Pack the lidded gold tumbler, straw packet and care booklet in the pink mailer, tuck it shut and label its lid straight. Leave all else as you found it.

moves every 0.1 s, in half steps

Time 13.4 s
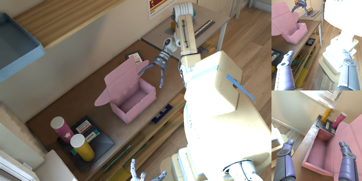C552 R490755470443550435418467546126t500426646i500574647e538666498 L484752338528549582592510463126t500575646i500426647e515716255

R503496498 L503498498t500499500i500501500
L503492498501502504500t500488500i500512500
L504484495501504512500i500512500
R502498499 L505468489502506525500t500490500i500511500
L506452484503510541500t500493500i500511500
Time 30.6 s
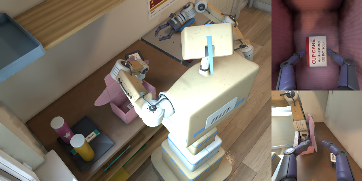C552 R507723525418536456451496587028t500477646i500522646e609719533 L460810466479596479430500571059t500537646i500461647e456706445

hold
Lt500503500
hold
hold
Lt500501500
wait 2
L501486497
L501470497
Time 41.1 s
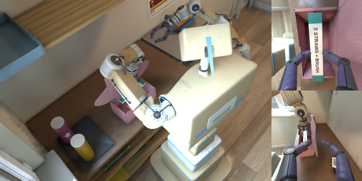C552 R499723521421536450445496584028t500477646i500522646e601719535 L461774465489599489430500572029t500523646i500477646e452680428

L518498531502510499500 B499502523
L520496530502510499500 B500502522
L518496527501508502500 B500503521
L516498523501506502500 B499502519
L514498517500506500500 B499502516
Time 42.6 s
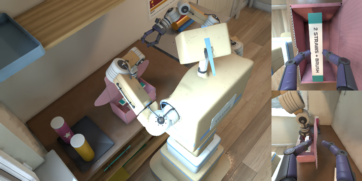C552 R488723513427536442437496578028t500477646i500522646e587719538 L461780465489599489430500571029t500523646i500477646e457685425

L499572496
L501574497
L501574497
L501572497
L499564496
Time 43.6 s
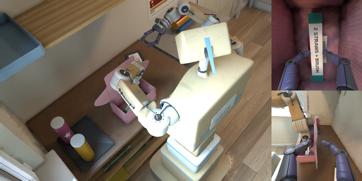C552 R488723513427536442437496578028t500477646i500522646e587719538 L460808466489599489430500571030t500524646i500476647e457706430

Lt500503500i500497500
Lt500505500i500495500
Lt500506500i500494500
hold
Li500498500
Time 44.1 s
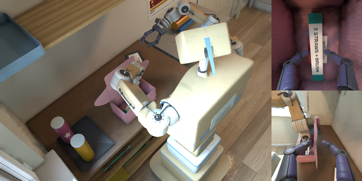C552 R488723514427536442437496578028t500477646i500522646e587719538 L460808465489599489430500571044t500531646i500470647e457707430

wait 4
L501496494
hold
hold
hold
L501486497
L501470497
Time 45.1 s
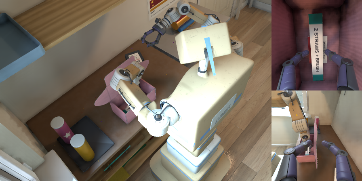C552 R488723514427536442437496578028t500477646i500522646e587719538 L460807465489599489430500571044t500531646i500470647e457706430

L501446497
L499426496
L498416494
L497410492
L491408482
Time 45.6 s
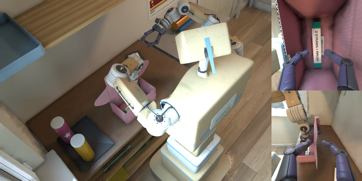C552 R488723513427536442437496578028t500477646i500522646e587719538 L460791465489599490430500572044t500531646i500470647e455694426

L483414468502496499500t500506500i500494500e484436462
L475438447505490497500t500518500i500482500e463446441
L470466426509482496500t500524500i500475500
L463490405514472493500
L460506390521464491500
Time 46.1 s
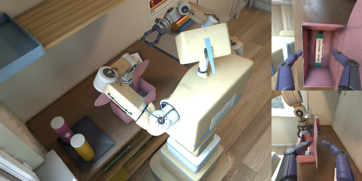C552 R488723514427536442437496578028t500477646i500522646e587719538 L454776451492600496422496562090t500554646i500447647e442683407

L458512383524462489500
L459514381524460489500
L460514378522460490500
L460514378522460490500e482548310
L460512382522462490500e510558306
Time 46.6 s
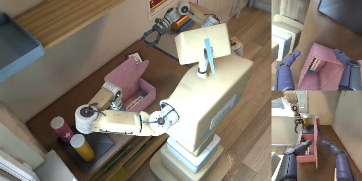C552 R488723513427536442437496578028t500477646i500522646e587719538 L443780421499599516405494531095t500556646i500444647e428692363

L461512380524460489500e542576296
L462514381522460490500
L462514386523460492500
L462512386526456492500e628608357
L461506391528450496500e639574388
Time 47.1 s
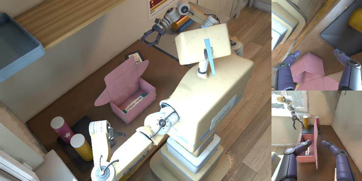C552 R487723513427536442437496578028t500477646i500522646e587719538 L433783393498592538400500495095t500556646i500444647e449717316

L452494402528442503500e640544411
L442482423531442511500e622542445
L424476436532450515500e599546468
L408478441531462518500
L411484449528474517500
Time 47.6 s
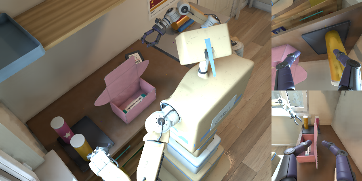C552 R488723513427536442437496578028t500477646i500522646e587719538 L415780373471578556412501453095t500556646i500444647e478729302

L422486458523480516500
L447490471515486512500
L466492482510490508500e503518505
L486494493
L496494498
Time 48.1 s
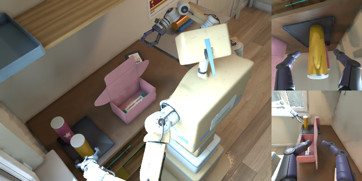C552 R487723513427536442437496578028t500477646i500522646e587719538 L401778366459567562417501444095t500556646i500444647e480733302

L502496499
hold
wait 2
L504496502
L505496504
L505496504
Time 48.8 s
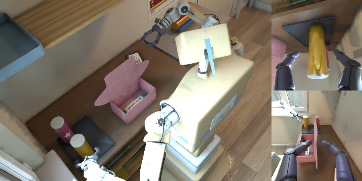C552 R487723513427536442437496578028t500477646i500522646e587719538 L401778366458567561418500443095t500556646i500444647e480733302

hold
hold
L495502511
L487510521t500493500i500505500
L477520537
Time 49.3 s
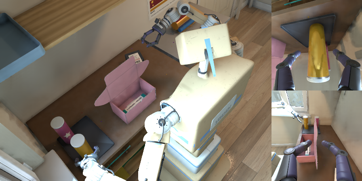C552 R487723513427536442437496578028t500477646i500522646e587719538 L399780369458567561417500444089t500552646i500446647e478733303

L471526546i500505500
L470526549t500499500i500505500
L475522538i500505500e463512520
L482516531t500499500i500505500e471510517
L487512523t500497500i500505500
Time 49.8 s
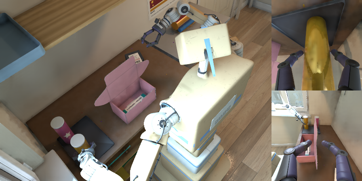C552 R487723513427536442437496578028t500477646i500522646e587719538 L392786380459567561417501444079t500549646i500453647e468735307

Lt500496500i500505500
L499500503i500505500
L503496501t500497500i500505500
Li500505500
Lt500497500i500499500
Lt500499500i500501500
Lt500487499i500519497
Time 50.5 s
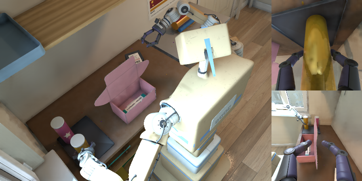C552 R487723513427536442437496578028t500477646i500522646e587719538 L391787381458567561418500443070t500545646i500458647e467735308

Lt500475496i500538490
Lt500465491i500549481
Li500548482
Lt500464490i500549481
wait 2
L503482501
